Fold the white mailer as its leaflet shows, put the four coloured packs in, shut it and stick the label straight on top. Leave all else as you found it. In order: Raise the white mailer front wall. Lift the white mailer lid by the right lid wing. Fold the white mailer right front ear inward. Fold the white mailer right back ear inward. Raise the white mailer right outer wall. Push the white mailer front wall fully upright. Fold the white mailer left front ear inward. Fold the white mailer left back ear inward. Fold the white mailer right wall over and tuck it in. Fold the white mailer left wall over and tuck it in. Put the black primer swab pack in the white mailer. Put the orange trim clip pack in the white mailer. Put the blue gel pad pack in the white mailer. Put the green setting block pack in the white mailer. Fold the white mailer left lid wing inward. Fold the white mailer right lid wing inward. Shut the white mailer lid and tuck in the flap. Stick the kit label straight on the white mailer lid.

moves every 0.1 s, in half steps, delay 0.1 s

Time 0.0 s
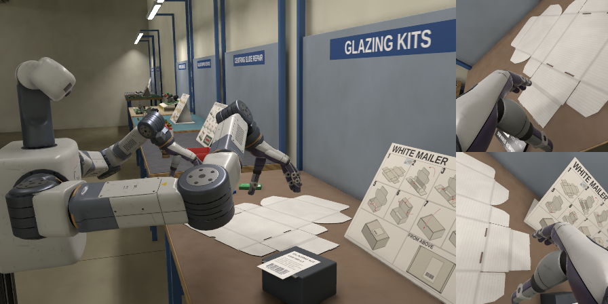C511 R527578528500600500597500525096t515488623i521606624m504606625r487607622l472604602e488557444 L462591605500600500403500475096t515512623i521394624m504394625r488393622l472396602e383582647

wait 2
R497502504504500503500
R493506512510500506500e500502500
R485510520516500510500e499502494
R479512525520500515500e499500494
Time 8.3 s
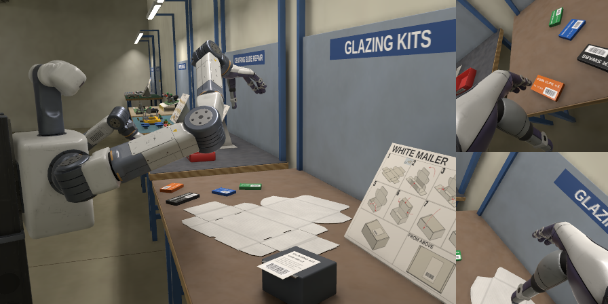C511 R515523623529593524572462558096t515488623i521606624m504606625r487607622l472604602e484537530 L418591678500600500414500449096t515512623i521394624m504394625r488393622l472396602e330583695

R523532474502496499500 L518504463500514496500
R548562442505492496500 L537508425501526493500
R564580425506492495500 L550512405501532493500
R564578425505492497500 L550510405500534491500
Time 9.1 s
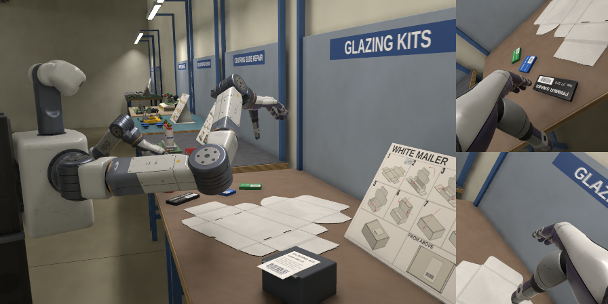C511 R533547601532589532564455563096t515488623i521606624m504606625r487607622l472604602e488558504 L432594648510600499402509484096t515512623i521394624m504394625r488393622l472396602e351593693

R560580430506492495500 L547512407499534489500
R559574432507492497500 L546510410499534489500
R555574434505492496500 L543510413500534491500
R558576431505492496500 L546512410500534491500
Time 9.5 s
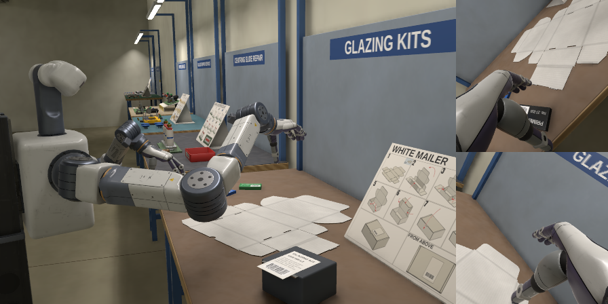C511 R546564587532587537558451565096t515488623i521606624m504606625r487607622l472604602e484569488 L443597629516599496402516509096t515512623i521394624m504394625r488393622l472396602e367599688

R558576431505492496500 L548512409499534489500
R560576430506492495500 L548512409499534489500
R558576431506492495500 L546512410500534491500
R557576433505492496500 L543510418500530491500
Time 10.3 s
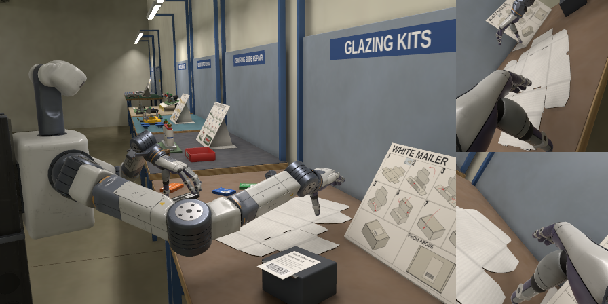C511 R569595559533582547547442567096t515488623i521606624m504606625r487607622l472604602e476584476 L457600600523597489413525543096t515512623i521394624m504394625r488393622l472396602e389606675

R500500500
Re501492497
hold
hold
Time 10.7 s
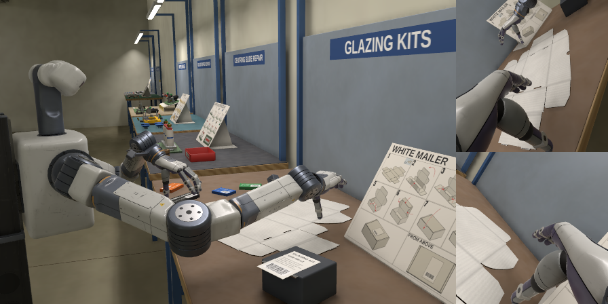C511 R570596558533581548546442567096t515488623i521606624m504606625r487607622l472604602e476585476 L457600600523597489413526543096t515512623i521394624m504394625r488393622l472396602e389606675

hold
R498500496 L499500498500502500500 B500500501
R499500489 L502500495 B500500503
R500500482500502500500 L504500494500502500500 B500499506
R500500478500504500500 L505500491500504500500 B500499509
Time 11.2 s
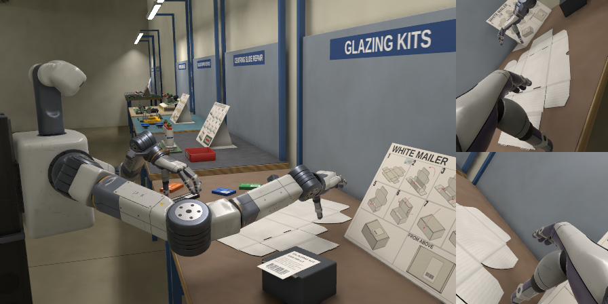C511 R570596558533581548546442567096t515488623i521606624m504606625r487607622l472604602e476584476 L457600600523597489414526543096t515512623i521394624m504394625r488393622l472396602e389606675

R500500471500506500500 L507500488500504500500 B500499511
R499500465500506500500 L508500485500504500500 B499499512
R498500459500506500500 L508500483500506500500 B499499514
R497500453500506500500 L508500479500508500500 B500498516
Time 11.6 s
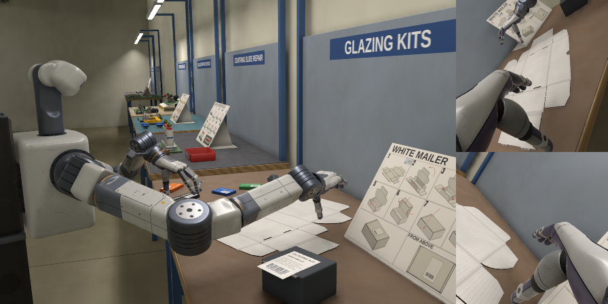C511 R570596558533581548546442567096t515488623i521606624m504606625r487607622l472604602e476583475 L457600600523597489413526543096t515512623i521394624m504394625r488393622l472396602e387606673

R500500449500506500500 L512500479500508500500 B500498518
R501502446500508500500 L514500478500508500500 B499498520
R498500444500508500500 L510500475500508500500 B499498521
R496496440500510500500 L510500473500508500500 B499498522
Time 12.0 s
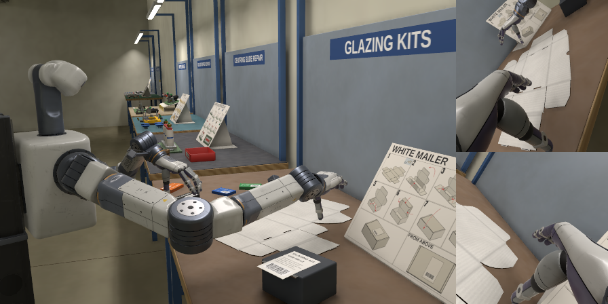C511 R570596558533581548546442567096t515488623i521606624m504606625r487607622l472604602e477582473 L458600600523597489414526544096t515512623i521394624m504394625r488393622l472396602e385605672

R499500436501510502500 L513500472500510500500 B499498523
R499502436501510502500 L516500473500510500500 B499498523
R500502434498510501500 L516500473500510500500 B499498523
R497500433499508498500 L513500472499510498500 B499498524
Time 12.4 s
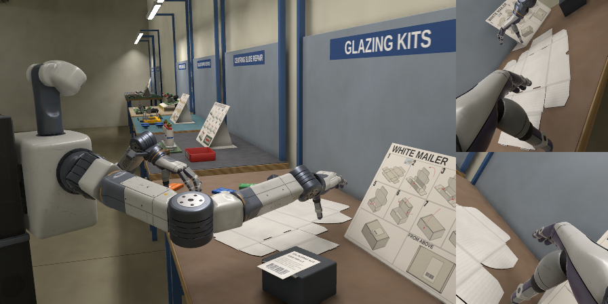C511 R570596558533582548547442567096t515488623i521606624m504606625r487607622l472604602e478578472 L457600600523597489414525544096t515512623i521394624m504394625r488393622l472396602e381605669

R498498435500508500500 L514500473499510498500 B499498524
R499500436500510500500 L514500473500510500500 B499498523
R500500440500510500500 L514500473500508500500 B499498521
R500500440500508500500 L512500474500508500500 B499498521
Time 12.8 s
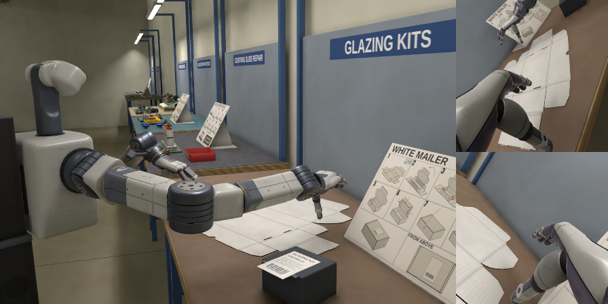C511 R570596558533581548546442567096t515488623i521606624m504606625r487607622l472604602e478570471 L457600600523597489414526544096t515512623i521394624m504394625r488393622l472396602e378604667

R499500445500508500500 L511500477500508500500 B499498520
R500500449500508500500 L512500479500508500500 B499499519
R500500453500506500500 L511500481500506500500 B499499517
R499498456500506500500 L509500482498506501500 B499499516
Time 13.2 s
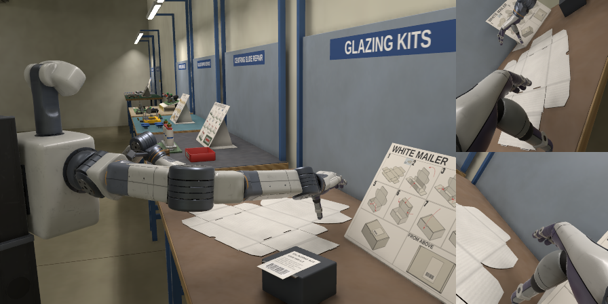C511 R570596558533581548546442567096t515488623i521606624m504606625r487607622l472604602e479560471 L457600600523597489414526544096t515512623i521394624m504394625r488393622l472396602e375604665

R500500462500506500500 L508500485500506500500 B499499514
R501500469500504500500 L507500486500504500500 B500499511
R500502476501504502500 L506500488500504500500 B500499509
R500502482 L506500493 B499499507
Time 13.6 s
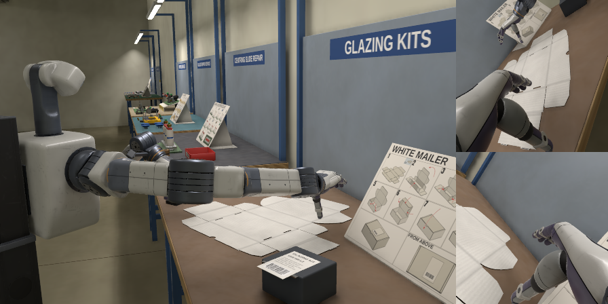C511 R570595558533581548546442567096t515488623i521606624m504606625r487607622l472604602e479557472 L457600600523597489414526543096t515512623i521394624m504394625r488393622l472396602e373603663

R498500487 L503500496 B499500504
hold
L499500498
hold
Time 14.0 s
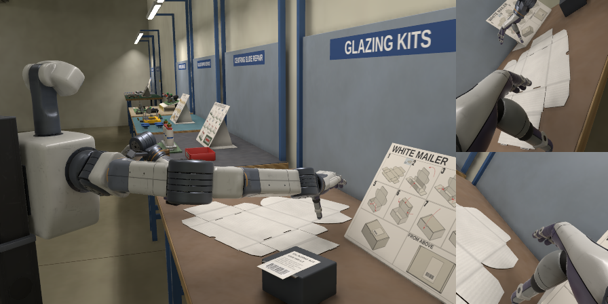C511 R569596558533581548546442567096t515488623i521606624m504606625r487607622l472604602e478557472 L457600600523597489413526543096t515512623i521394624m504394625r488393622l472396602e373603662

hold
hold
R521504530502504499500 L527512492500498500500
R542510562501508497500 L557524484499496498500
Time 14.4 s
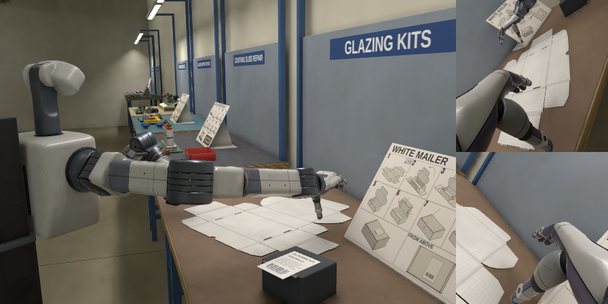C511 R570596558533581548546442567096t515488623i521606624m504606625r487607622l472604602e478557472 L458600599523597489413526543096t515512623i521394624m504394625r488393622l472396602e373603662

R555518580502508499500 L580536478500494500500
R560518580504510498500 L584538476500492500500e545492468
R557514579503510496500 L567536477e533480482
R553510579502510495500 L543534484499496498500e518478496
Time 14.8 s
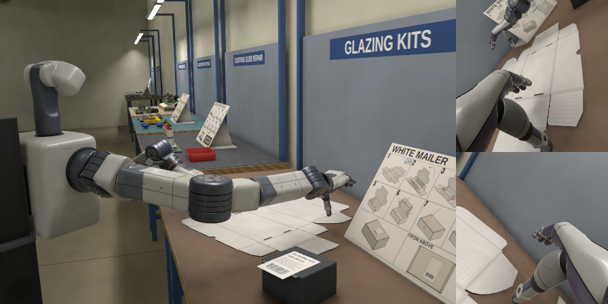C511 R582599574536580547550440563096t515488623i521606624m504606625r487607622l472604602e488570484 L474608594523597489412525539096t515512623i521394624m504394625r488393622l472396602e381603656

R553512583503510496500 L522530494e506486504
R555514583505510496500e533526597 L507526501e497494508
R557514584505512496500 L501514502e496498506
R556512577502512495500 L500504500e499498503
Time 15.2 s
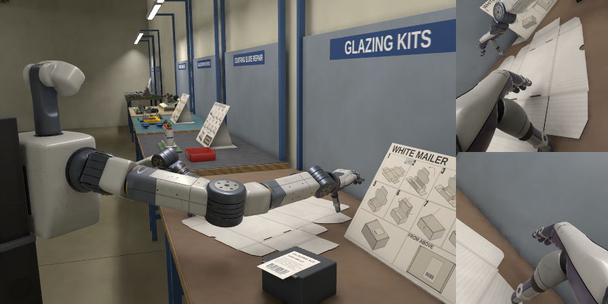C511 R594602592541578547553438558096t515488623i521606624m504606625r487607622l472604602e496579503 L478614593524597489411526538096t515512623i521394624m504394625r488393622l472396602e383600656

R546518565500508496500
R535522545501506497500
R518524525
R507522510
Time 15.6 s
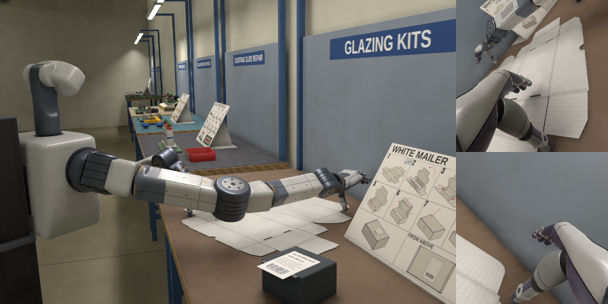C511 R602606604545577545555436554096t515488623i521606624m504606625r487607622l472604602e499583524 L478614593524597490411526538096t515512623i521394624m504394625r488393622l472396602e383599656

R502514499
hold
R502508499
hold
hold
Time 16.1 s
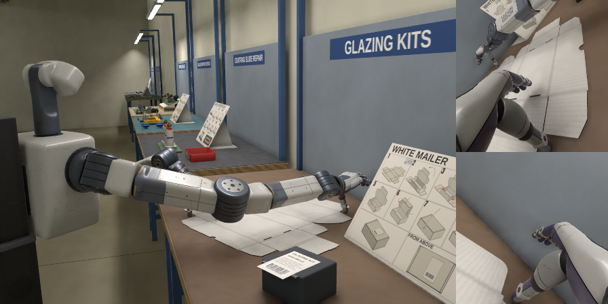C511 R603608604545577545555436554096t516489623i521606624m504606625r487607622l472604602e499584527 L478614593524597490411526538096t515512623i521394624m504394625r488393622l472396602e383599656

R501506502t499498499e496512502
Re494520505
Rt499498499e493524508 Lt501501500
Re492524511
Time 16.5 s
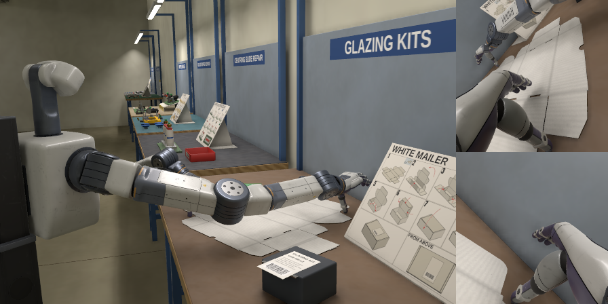C511 R603608604545577545555436554096t516488623i521606624m504606625r487607622l472604602e498586528 L478614593524597490411526538096t515512623i521394624m504394625r488393622l472396602e383599656

Re493526512
Re491526513
Re492524515
Re491524518
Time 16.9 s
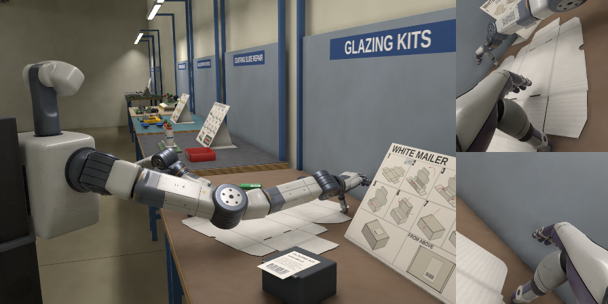C511 R603608604545577545555436554096t515488623i521606624m504606625r487607622l472604602e497590531 L478614593524597490411526538096t515512623i521394624m504394625r488393622l472396602e383599656

Re490524520 Lt501501500
Re491522524
Re490520525
Rt499499499e490518525
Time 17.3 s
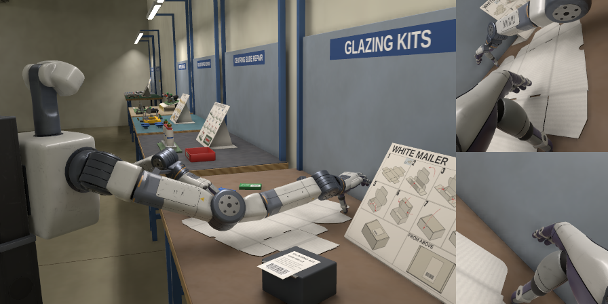C511 R603608604545577545555436554096t515488623i521606624m504606625r487607622l472604602e495594535 L478614593524597490411526538096t515512623i521394624m504394625r488393622l472396602e383599656

R498506501 L504502500500498500500
R491506504e490522502 L512500501e507490501
R488506503t500501500 L515500499500496500500e509478505
R487504506t502500500 L515500499e508480503
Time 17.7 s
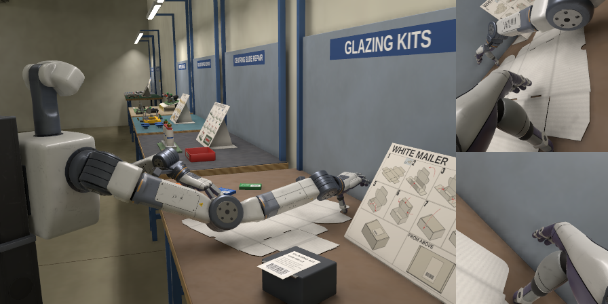C511 R602608604545577545555436554096t513489622i521606624m504606625r487607622l472604602e494598538 L479614593523597490411525537096t516513623i521394624m504394625r488393622l472396602e384598656

R487504500500498500500t504501500 Le504486503
R489502492t504501501 L500500500
R488502479500498500500 L492500502499502498500t500499500
R483500468500496500500t502499500 L485500501499504498500
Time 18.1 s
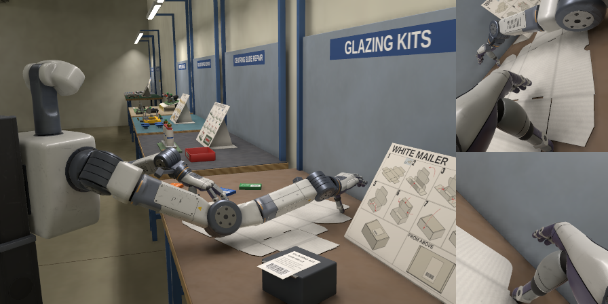C511 R599608604545577545555436555096t516493623i521606624m504606625r487607622l472604602e493601536 L480614593524597490410526536096t516513623i521394624m504394625r488393622l472396602e385595657

R476502458498494501500 L478500501500504500500t499499500
R472500449498494501500 L473500499500504500500
R467502445499494503500 L471502500500506500500
R503500501500500500500t500498500 L511502499500498500500
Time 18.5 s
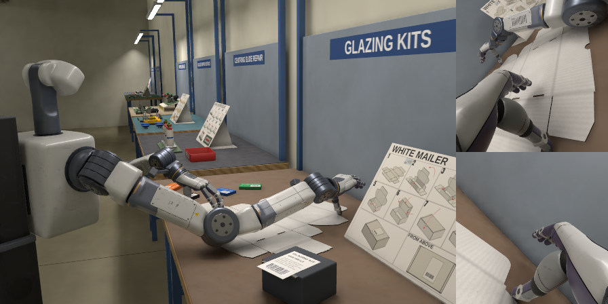C511 R596608597544577546553437556096t516494623i521606624m504606625r487607622l472604602e491604528 L475614593524596489412526539096t515512623i521394624m504394625r488393622l472396602e382596659

R502500499t500497500
hold
Rt500499499 L500500500
hold
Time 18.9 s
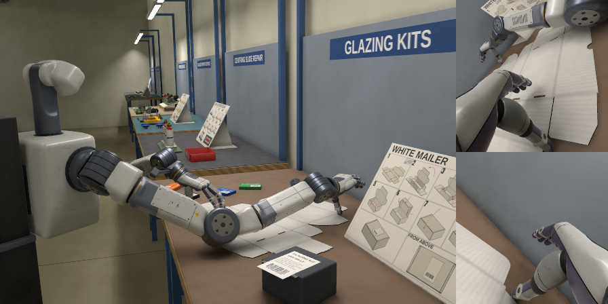C511 R596608598544577546553437556096t516493624i521606624m504606625r487607622l472604602e491604528 L477614593524596490411526538096t515512623i521394624m504394625r488393622l472396602e383596658

L500500500
R500502500t499500500
hold
Rt499497501
Rt500496500
hold
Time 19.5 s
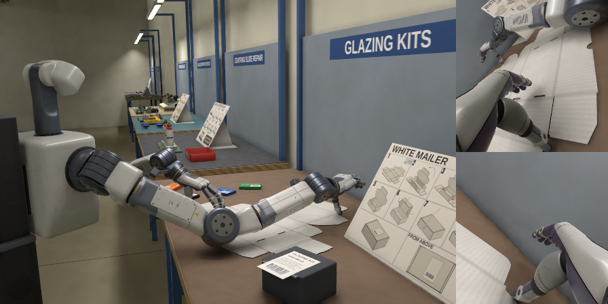C511 R596608598544577546553437556096t515493624i521606624m504606625r487607622l472604602e491604528 L477614593524596490411526538096t515512623i521394624m504394625r488393622l472396602e382596658

Rt500493498
Rt500492498
Rt500491497
Rt500490497
R504502503t500490496
R508496507499500503500t500489496
R513492514499502503500
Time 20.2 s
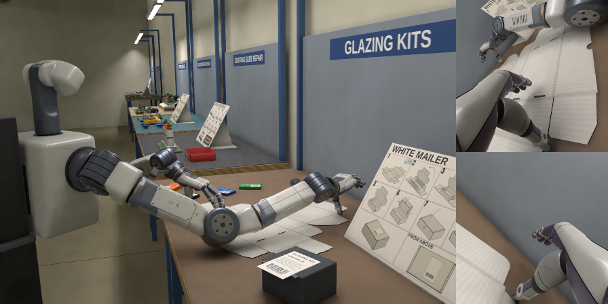C511 R596607598544577546553436556096t515491624i521606624m504606625r487607622l472604602e491604528 L477614593524596490411526538096t515512623i521394624m504394625r488393622l472396602e382596658

R516488515499504503500t503494498
R512490512t501501501
R507494506t500505502
Rt499505502
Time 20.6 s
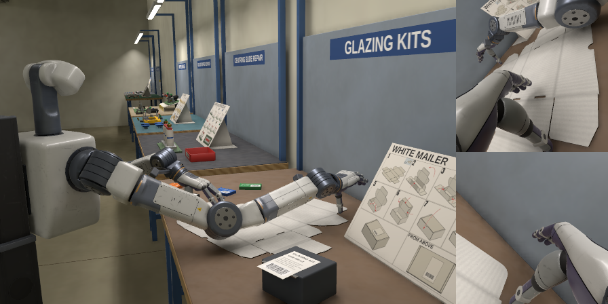C511 R599606600543578545555438556096t516482621i521606624m504606625r487607622l472604602e493600532 L477614593524596490411526538096t515513623i521394624m504394625r488393622l472396602e382596658

Rt499503501
R500500500
hold
Rt500501500 L500502500
R500502500e498492501 Le497494499
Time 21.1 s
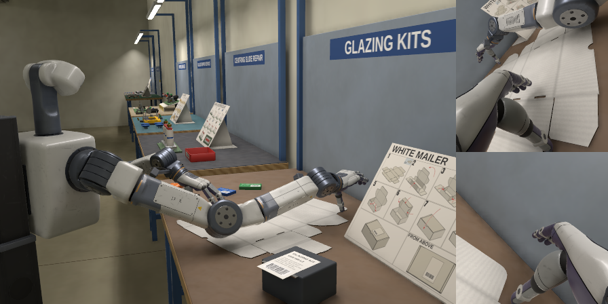C511 R599605600543578545555438555096t515487623i521606624m504606625r487607622l472604602e493600533 L477614593524596490411526538096t515513623i521394624m504394625r488393622l472396602e382596658

Re496486502 Le495490498
R500502500e496482502 Le495488498
Re495482504 Le494488496
Re495478504 Le492484497
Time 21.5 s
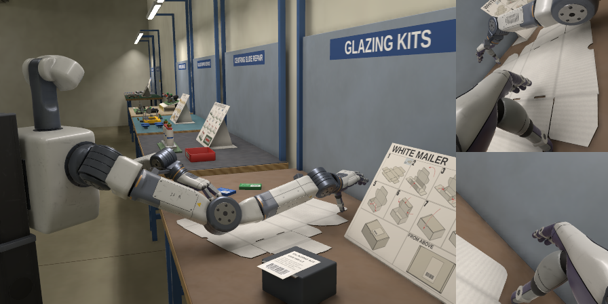C511 R599605600543578545555438555096t515488623i521606624m504606625r487607622l472604602e493598533 L477614593524596490411526538096t515513623i521394624m504394625r488393622l472396602e382594658

Re495474504 Le491484495
Re494472505 L500502500t500499500e491482495
Re494470507 Le490480494
Re494466510 Le490480494
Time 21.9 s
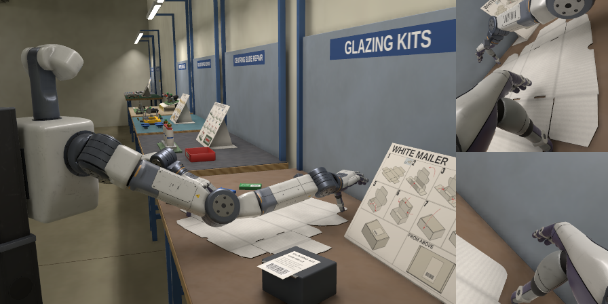C511 R599605600543578545555438555096t515488623i521606624m504606625r487607622l472604602e491592534 L477614593524597490411526538096t515512622i521394624m504394625r488393622l472396602e380591657

Re494464512 Lt500500499e490478494
Re494464512 Lt500502499e490478494
Re497464512 Lt500504498e490478494
Re497464512 Lt500501501e492480493
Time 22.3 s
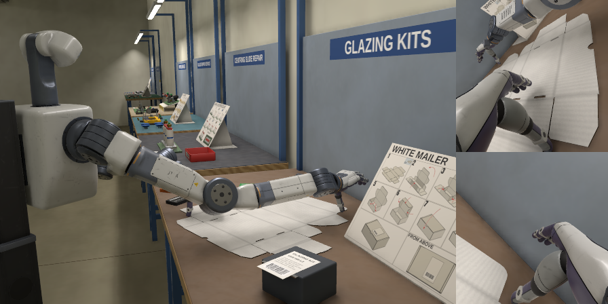C511 R599605601543578545555438555096t515488623i521606624m504606625r487607622l472604602e490585536 L477614593524596490411526538096t515513622i521394624m504394625r488393622l472396602e378586656

Re497466512 Lt500499502e492480493
Re499468512 Le495482494
R500498500e499470512 L500500500t500498501e495484494
Re501474511 Lt500498501e496486495
